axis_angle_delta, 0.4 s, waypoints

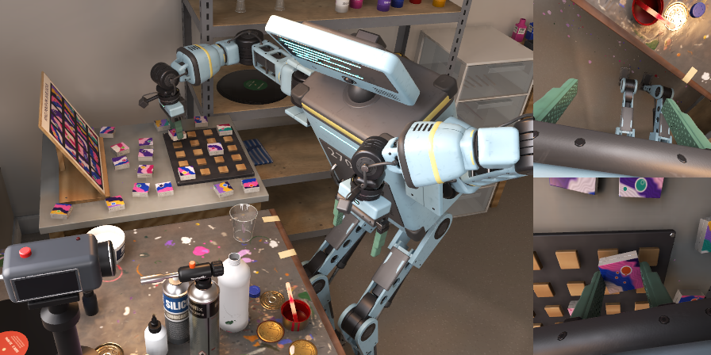R 315 -608 60, -14 2 -99, -14 -99 1, 45. L 324 218 212, 0 -2 -100, 0 -100 2, 110. Base. Camera 1082 816 1026, -52 -63 -58, -80 60 5

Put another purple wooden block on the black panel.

right position: 1.2 1.5 -0.2; rotation: 0.00 -0.06 -1.00 11.6; gripper: 3.3
left position: 0.0 0.0 0.0; rotation: 0.99 -0.11 -0.03 0.9
base: 0.0 0.0 0.0
